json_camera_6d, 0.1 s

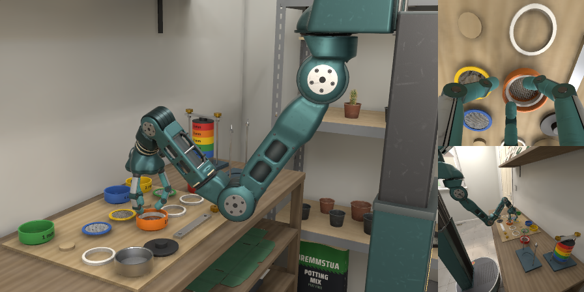R -191 154 1204, -1 97 25, 61 21 -77, 42, tips 0 -30 152, 25 15 152, -26 15 152. Base. Camera 509, 2 -97 -25
{"arm": {"position": [-0.191, 0.154, 1.204], "rotation": [0.793, -0.144, 0.592, 0.609, 0.207, -0.765], "gripper": 0.042, "thumb": [0.000, -0.030, 0.152], "index": [0.025, 0.015, 0.152], "middle": [-0.026, 0.015, 0.152]}, "base": [0.000, 0.000, 0.000]}

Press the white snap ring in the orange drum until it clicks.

{"arm": {"position": [-0.191, 0.162, 1.206], "rotation": [0.792, -0.145, 0.593, 0.610, 0.207, -0.765], "gripper": 0.043, "thumb": [0.000, -0.030, 0.152], "index": [0.025, 0.015, 0.153], "middle": [-0.026, 0.015, 0.153]}, "base": [0.000, 0.000, 0.000]}
